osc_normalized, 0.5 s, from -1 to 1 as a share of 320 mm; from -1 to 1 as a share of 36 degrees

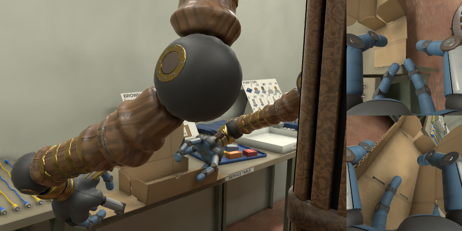R 498 -62 50, 5 91 -40, 100 -4 3, 164, tips 0 -87 180, 50 0 179, -2 96 179, -21 -2 179. L 419 307 48, 36 -71 -61, -88 -47 2, 57, tips 0 47 179, 60 0 179, 0 -30 179, -12 0 179. Base. Camera -329 709 442, 74 -65 -17, -66 -75 0

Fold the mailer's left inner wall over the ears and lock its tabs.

[0.000, -0.001, 0.001, 0.000, 0.000, 0.000, -0.52, 0.000, 0.000, 0.000, 0.000, 0.000, 0.000, 0.000, 0.000, 0.000, 0.000, 0.000, 0.000, 0.001, -0.004, -0.149, -0.066, -0.005, 0.480, 0.41, 0.000, 0.000, 0.000, 0.000, 0.000, 0.000, 0.000, 0.000, 0.000, 0.000, 0.000, 0.000, 0.000, 0.000, 0.000]
